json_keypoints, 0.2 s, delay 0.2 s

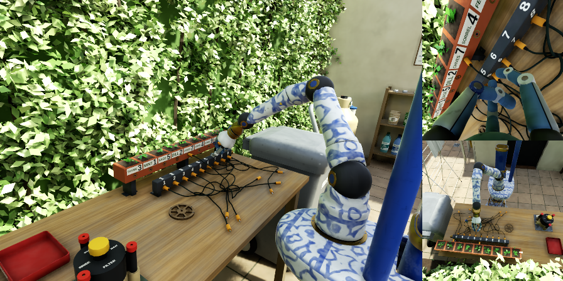R 684 -167 132, 66 1 -75, -75 -2 -66, 24, tips 0 29 102, 13 7 146, -14 8 146. Base. Camera -41 802 602, 58 -75 -32, -78 -62 4
{"arm": {"points": [605.0, -168.4, 221.9, 700.5, -166.4, 146.1, 667.4, -167.4, 117.1], "thumb": [0.0, 28.8, 102.1], "index": [13.4, 7.3, 146.4], "middle": [-13.7, 7.7, 146.4]}, "base": [0.0, 0.0, 0.000]}

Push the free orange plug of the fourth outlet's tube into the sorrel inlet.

{"arm": {"points": [598.2, -162.8, 219.8, 694.2, -160.9, 144.6, 661.3, -162.3, 115.4], "index": [13.3, 7.4, 146.5], "middle": [-13.6, 7.9, 145.6]}}
